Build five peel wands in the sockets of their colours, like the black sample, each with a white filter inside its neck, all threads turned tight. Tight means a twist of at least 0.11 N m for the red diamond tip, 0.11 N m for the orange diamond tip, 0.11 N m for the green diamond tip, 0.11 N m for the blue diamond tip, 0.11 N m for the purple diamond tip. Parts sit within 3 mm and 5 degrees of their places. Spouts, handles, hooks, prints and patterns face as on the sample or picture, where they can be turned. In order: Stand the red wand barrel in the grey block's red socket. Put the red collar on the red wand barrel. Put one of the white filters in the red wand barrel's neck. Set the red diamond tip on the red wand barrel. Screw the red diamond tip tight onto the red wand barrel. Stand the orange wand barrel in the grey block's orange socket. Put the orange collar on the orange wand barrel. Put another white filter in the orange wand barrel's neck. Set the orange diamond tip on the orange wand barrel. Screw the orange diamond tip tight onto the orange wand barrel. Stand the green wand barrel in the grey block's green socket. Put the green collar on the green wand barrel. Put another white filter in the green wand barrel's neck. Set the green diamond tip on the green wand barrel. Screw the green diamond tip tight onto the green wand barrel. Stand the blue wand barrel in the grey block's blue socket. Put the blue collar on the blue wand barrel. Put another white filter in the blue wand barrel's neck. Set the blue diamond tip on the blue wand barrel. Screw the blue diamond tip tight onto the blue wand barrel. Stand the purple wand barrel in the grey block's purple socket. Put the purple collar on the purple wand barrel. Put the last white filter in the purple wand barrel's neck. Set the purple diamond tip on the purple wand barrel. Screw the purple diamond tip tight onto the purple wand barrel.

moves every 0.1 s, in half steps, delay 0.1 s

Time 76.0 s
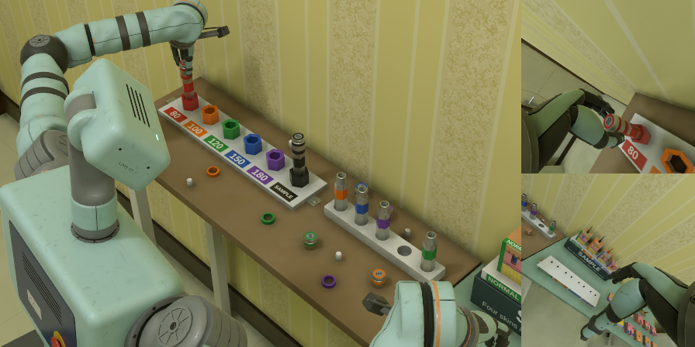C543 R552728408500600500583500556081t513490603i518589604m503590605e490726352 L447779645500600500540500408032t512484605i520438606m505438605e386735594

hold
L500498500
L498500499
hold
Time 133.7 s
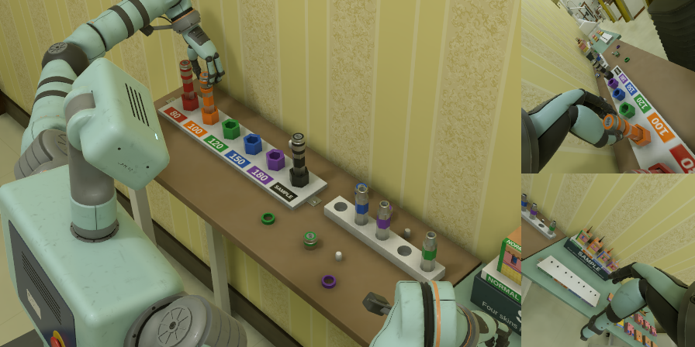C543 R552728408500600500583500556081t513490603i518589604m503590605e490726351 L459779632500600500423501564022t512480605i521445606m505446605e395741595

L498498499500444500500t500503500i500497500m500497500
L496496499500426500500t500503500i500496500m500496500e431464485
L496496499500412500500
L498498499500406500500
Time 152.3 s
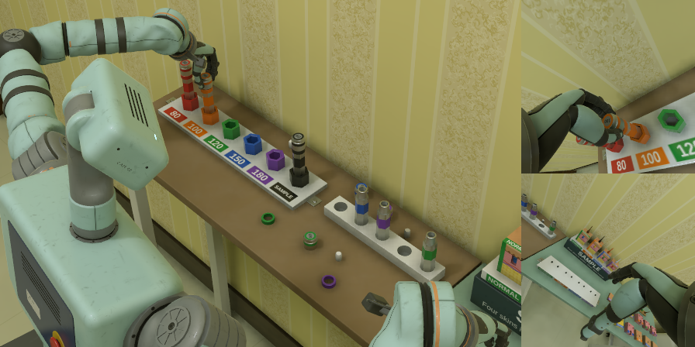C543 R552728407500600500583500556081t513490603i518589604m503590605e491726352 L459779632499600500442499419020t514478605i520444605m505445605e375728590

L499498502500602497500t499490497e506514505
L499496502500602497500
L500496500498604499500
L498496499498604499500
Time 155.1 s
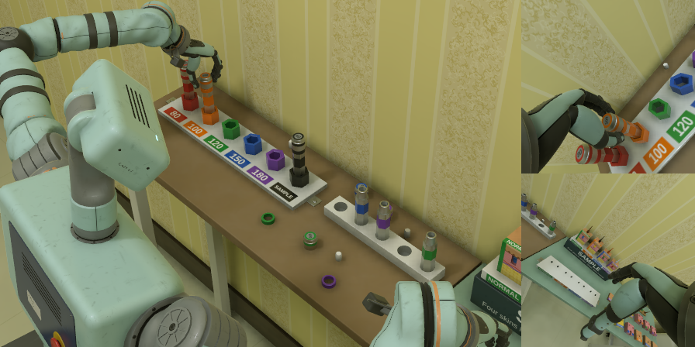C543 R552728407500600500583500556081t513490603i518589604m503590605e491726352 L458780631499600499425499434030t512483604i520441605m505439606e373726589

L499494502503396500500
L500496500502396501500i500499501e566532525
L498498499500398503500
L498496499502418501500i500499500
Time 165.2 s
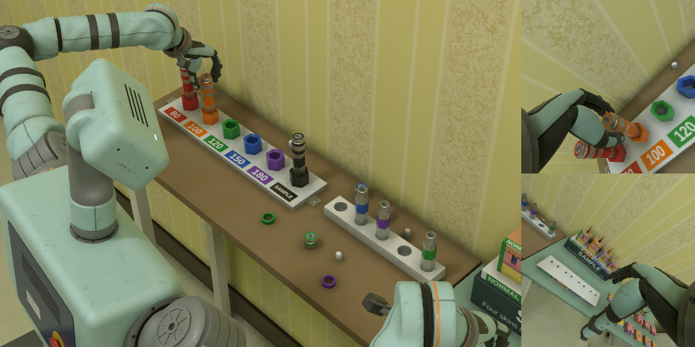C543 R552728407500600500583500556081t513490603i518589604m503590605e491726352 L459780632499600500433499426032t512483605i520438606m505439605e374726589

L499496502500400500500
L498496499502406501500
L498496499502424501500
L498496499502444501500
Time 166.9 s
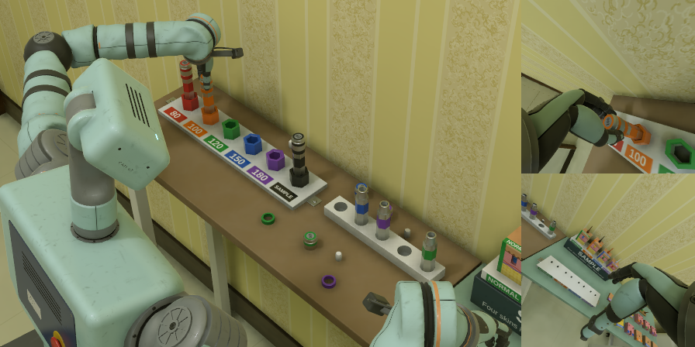C543 R552728408500600500583500556081t513490603i518589604m503590605e491726352 L459780632500600500516500401022t513480605i520445606m505445606e387734594

L498498499500592500500t501477493i499511496m500505496
L498498499500600500500t501480493m500506497
L498496499498600499500t501480494i498512497m500507498
L498496499498600499500i498512496
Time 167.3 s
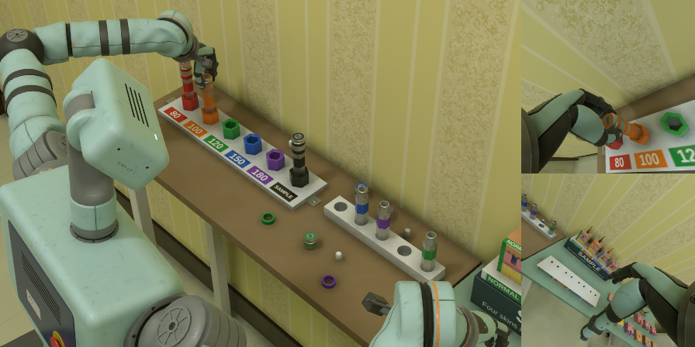C543 R552728407500600500583500556081t513490603i518589604m503590605e491726352 L459780632499600500450500413019t512477604i521445606m505446604e376728590

L498496499500600497500t502482494i497513496m500508497
L497496500500600497500
L499496502498600499500
L500496500500600500500
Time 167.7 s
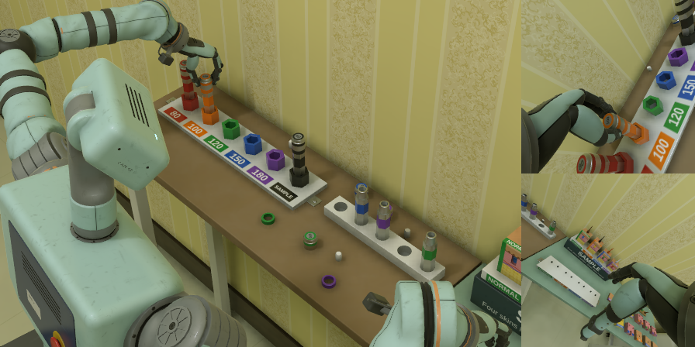C543 R552728408500600500583500556081t513490603i518589604m503590605e491726352 L459780632500600500404500471019t512477604i520445606m505446605e374729589

L500496497501600498500
L498496496501590498500
L497496498500576500500t499484495i499512496m500505498
L497496498502562501500t498483495i499513496m500505498
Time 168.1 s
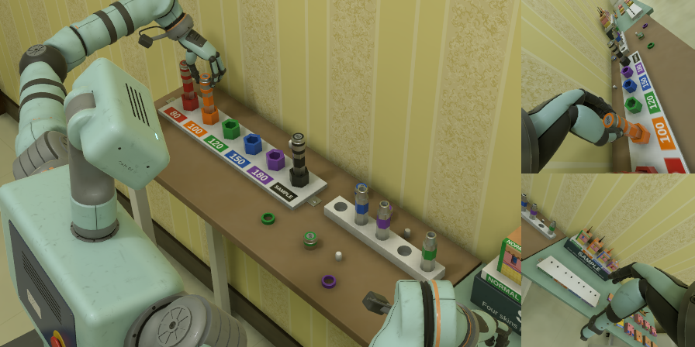C543 R552728408500600500583500556081t513490603i518589604m503590605e491726352 L459780632501600500406501534019t515477604i520444606m505447604e387742594

L495496496502550501500t496482494i498514496m500506498
L495496496500538503500i498514496
L495496496500530503500t494482494
L495496496502520501500
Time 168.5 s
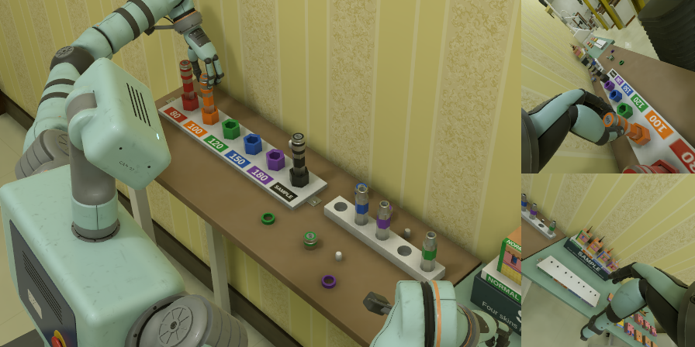C543 R552728408500600500583500556081t513490603i518589604m503590605e490726351 L459780632501600499429501571018t517476604i520444606m504447605e400744596

L495498496502512501500
Lt492482494
hold
hold
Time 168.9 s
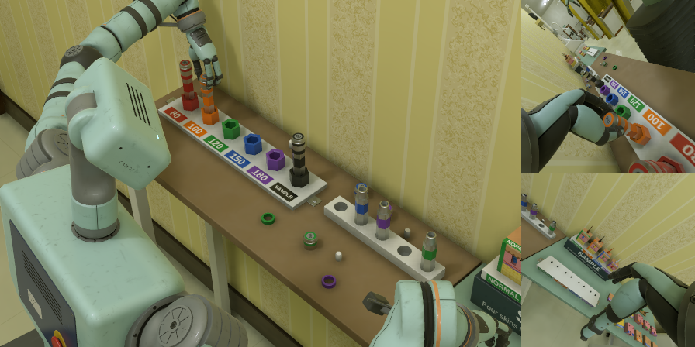C543 R552728408500600500583500556081t513490603i518589604m503590605e490726351 L459780632501600500439501579018t517476604i520444606m504447605e403744596

Lt495491497i499507498m501503499
L494496498499498502500t501500500i500499500m500501500
Lt500501500m500499500
L494498498502498501500t500502500i500499500m500498500
Lt499502500i500498500m500497500
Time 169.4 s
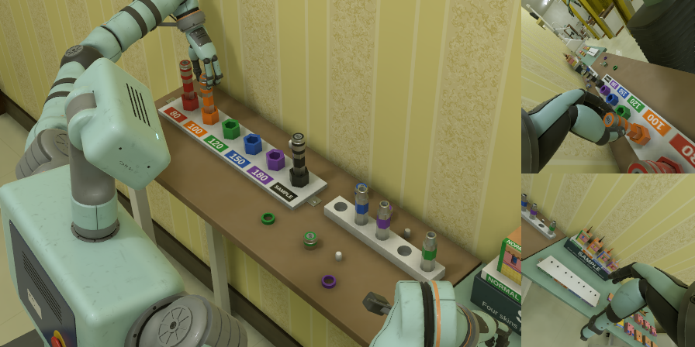C543 R552728408500600500583500556081t513490603i518589604m503590605e490726351 L459780632500600499438501579021t518478604i520442606m504446605e403744596

L497496498t499503500i500497500m500497500
L497490498500502500500t497508500i500492499m500490500
L498484499t496513500i500488499m501483500
L501472496500498500500t496513500i500488499
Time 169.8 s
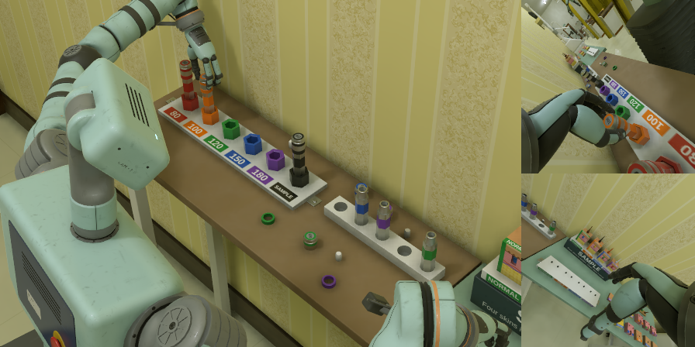C543 R552728408500600500583500556081t513490603i518589604m503590605e491726351 L459779632500600500439500579032t517483605i520437606m504439605e403743596

L504464491500492500500m501491500
L518462476500486500500t498504500i500497500m501497500
L534466458500482500500
L552472439500482500500
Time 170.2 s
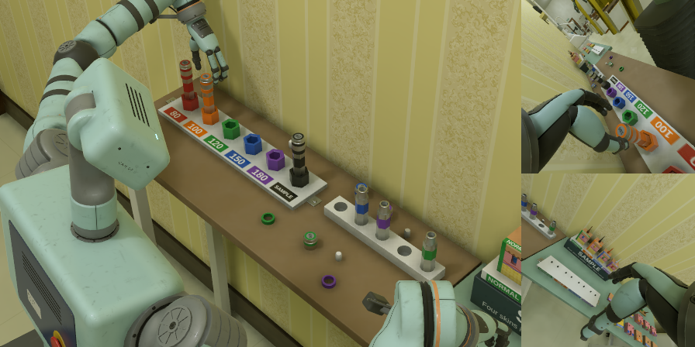C543 R552728408500600500583500556081t513490603i518589604m503590605e491726351 L462772629500600500433500574053t513494605i520427605m505428605e401741596

L563480427498482499500
L568486421498480499500
L569488419498480499500e504498501
L569490419498482499500
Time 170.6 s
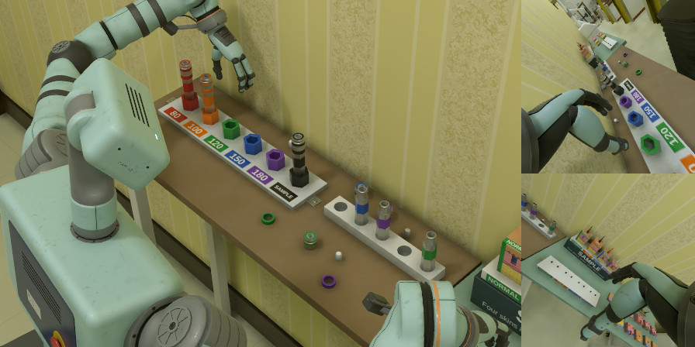C543 R552728408500600500583500556081t513490603i518589604m503590605e491726352 L474769615499600500424499565053t513494605i520428605m505428605e398740596

L568490421498482499500
L568492421500480497500
L569494419500480497500
L572494419498482499500
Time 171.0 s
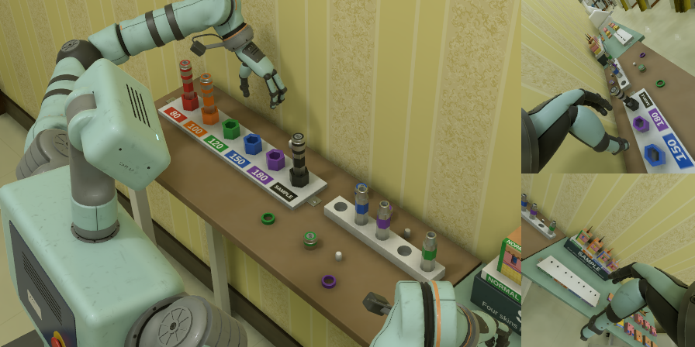C543 R552728408500600500583500556081t513490603i518589604m503590605e491726352 L491767596499600500415499552053t513494605i520428605m505428605e402740596

L571496420498480499500
L568496421500480497500
L568496421500482497500
L569496419500482500500
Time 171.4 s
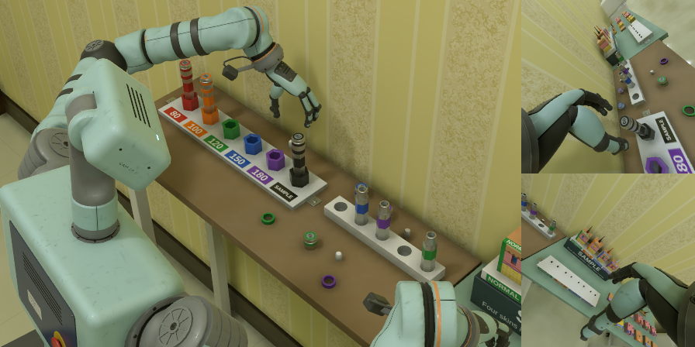C543 R552728408500600500583500556081t513490603i518589604m503590605e491726352 L506767578500600500408500539053t513494605i520428605m505428605e414741595

L569498419500480500500
L569498422500480497500
L569498422500480497500
L568500421501480498500
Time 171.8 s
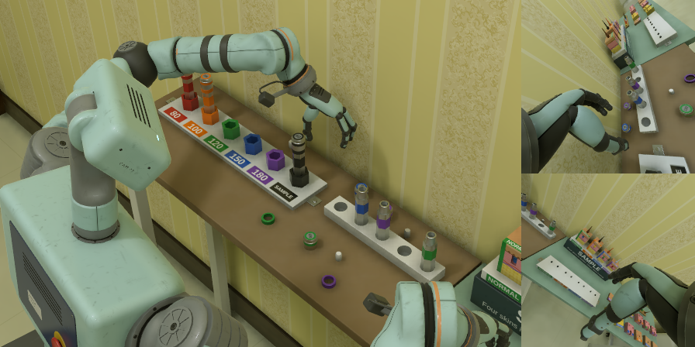C543 R552728407500600500583500556081t513490603i518589604m503590605e491726352 L522767561500600500403500525053t513494605i520428605m505428605e430740591

L568500421501482498500
L568502424500482500500
L568502424500480500500
L566504422500480497500
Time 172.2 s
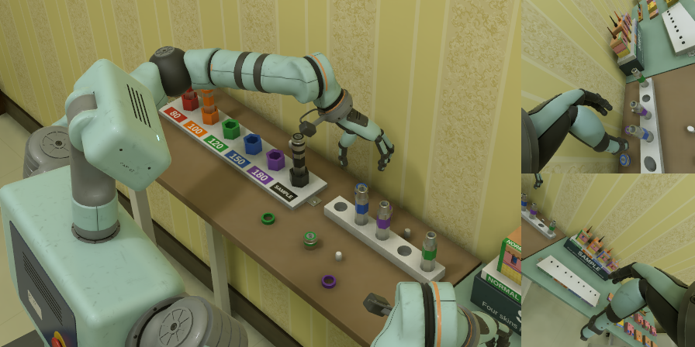C543 R552728407500600500583500556081t513490603i518589604m503590605e491726352 L537767544499600500401499511053t513494605i520428605m505428605e447737582

L568506421500480497500
L566508422501480498500
L565510424501482498500
L560516430501482498500
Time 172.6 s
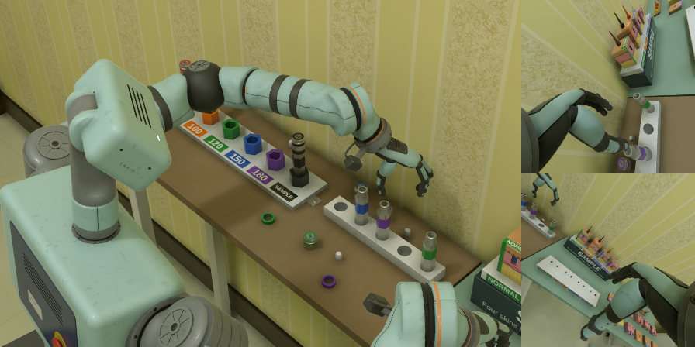C543 R552728407500600500583500556081t513490603i518589604m503590605e491726352 L552769526499600500400499496053t513494605i520428605m505428605e464735566

L552520439501480498500
L534524458501482498500
L517526478500488497500
L506520492500492497500
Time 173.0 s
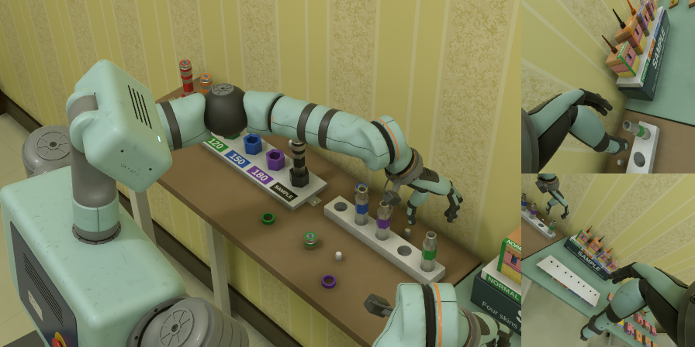C543 R552728407500600500583500556081t513490603i518589604m503590605e491726352 L562774515499600500401499483053t513494605i520428605m505428605e474735549

L500514500
L497506500500498500500
hold
hold
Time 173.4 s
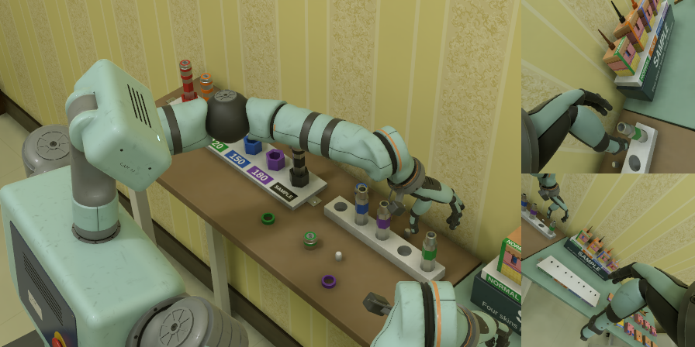C543 R552728407500600500583500556081t513490603i518589604m503590605e491726352 L563777514500600500402500481053t513494605i520428605m505428605e475737546

hold
hold
hold
L495498504
hold
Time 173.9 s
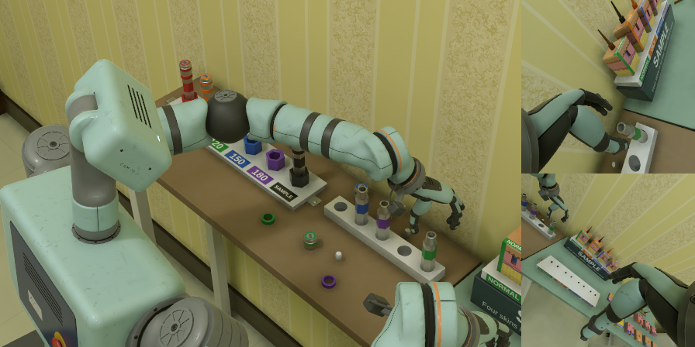C543 R552728407500600500583500556081t513490603i518589604m503590605e491726352 L563777514500600500402500481053t513494605i520428605m505428605e475737546

L495496504
hold
hold
hold
L496512499500498500500t500494500i500506500m500506500
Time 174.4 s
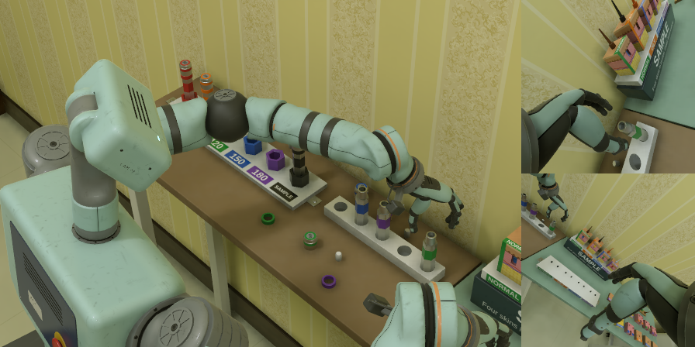C543 R552728407500600500583500556081t513490603i518589604m503590605e491726352 L563777515500600500402500481053t513494605i520428605m505428605e474737547

L494528498t500489500i500511500m500511500
L494542498501498498500t500488500i500512500m500512500
L494550498t500489500i500512500m500512500
L494550498500498500500t500490500i500513500m500512500
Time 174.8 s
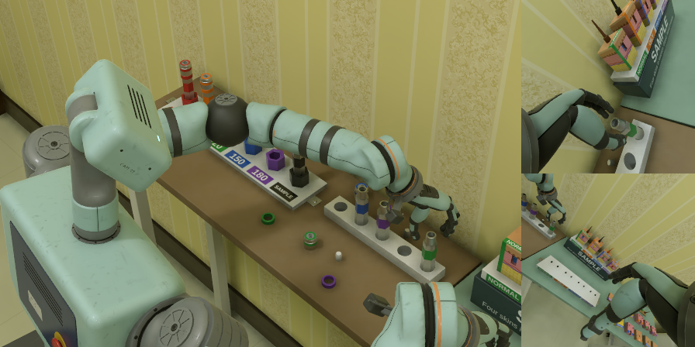C543 R552728407500600500583500556081t513490603i518589604m503590605e491726352 L563784514500600500402500479036t513485605i520437605m505437605e474741547

L496546499t500490500i500512500m500512500
L497532500t500490500i500506500m500505500
L496518499t500500499m500500499
L496508499t501496498i499505498m500500499
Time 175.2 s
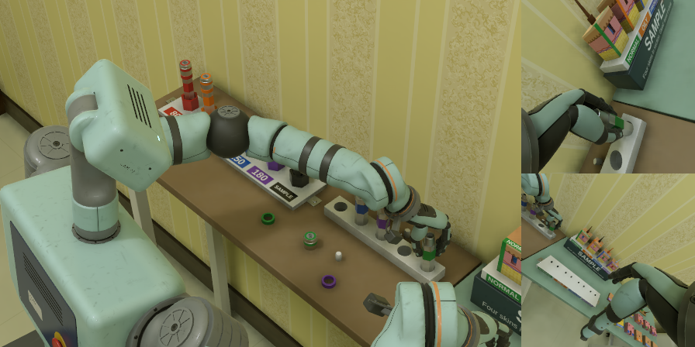C543 R552728407500600500583500556081t513490603i518589604m503590605e491726352 L562793514500600500402500478017t513477605i521447606m505448606e474746546

Lt501493497i498508497m500503498
Lt501491497
hold
Lm500502500
Lt502492498
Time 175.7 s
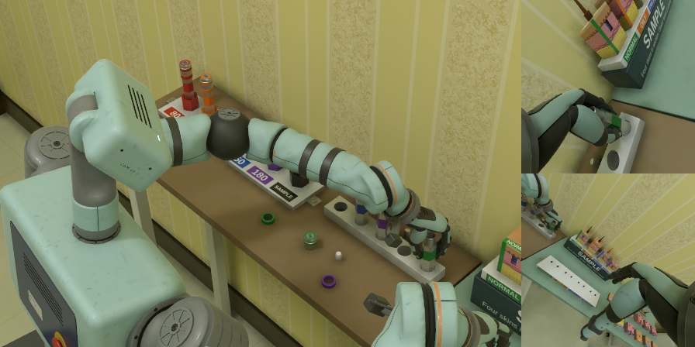C543 R552728407500600500583500556081t513490603i518589604m503590605e491726352 L562795514500600500402500478015t512476604i520447606m505449604e474747546

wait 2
L497490500
L496482499
L494470501
L490460500
